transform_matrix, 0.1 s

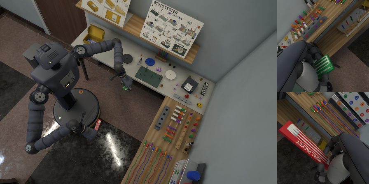R 499 -226 964, 7 1 -100, 98 18 7, 13, tips 17 27 107, 17 66 107, 6 44 66, -10 42 58, -21 41 53. L 500 234 964, 1 0 -100, -99 17 -1, 22, tips 17 -22 107, 17 -72 107, 6 -45 63, -10 -42 56, -22 -42 51. Base. Camera 772 -369 2324, -11 41 -90, 87 49 12
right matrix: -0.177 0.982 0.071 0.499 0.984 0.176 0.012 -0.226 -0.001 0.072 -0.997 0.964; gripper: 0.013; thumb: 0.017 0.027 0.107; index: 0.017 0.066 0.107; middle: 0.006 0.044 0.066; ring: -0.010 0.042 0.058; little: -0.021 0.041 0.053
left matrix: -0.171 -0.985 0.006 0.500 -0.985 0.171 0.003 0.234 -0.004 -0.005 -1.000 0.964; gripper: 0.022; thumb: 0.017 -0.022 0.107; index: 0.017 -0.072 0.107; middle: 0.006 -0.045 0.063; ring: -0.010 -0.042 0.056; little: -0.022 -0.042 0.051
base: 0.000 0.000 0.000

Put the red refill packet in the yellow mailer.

right matrix: -0.177 0.982 0.068 0.502 0.984 0.176 0.012 -0.226 0.000 0.069 -0.998 0.963; gripper: 0.000; thumb: 0.018 0.030 0.106; index: 0.018 0.062 0.106; little: -0.021 0.040 0.053
left matrix: -0.171 -0.985 0.002 0.502 -0.985 0.171 0.003 0.234 -0.003 -0.002 -1.000 0.963; gripper: 0.006; thumb: 0.016 -0.029 0.105; index: 0.018 -0.065 0.104; ring: -0.010 -0.043 0.056
base: 0.000 0.000 0.007
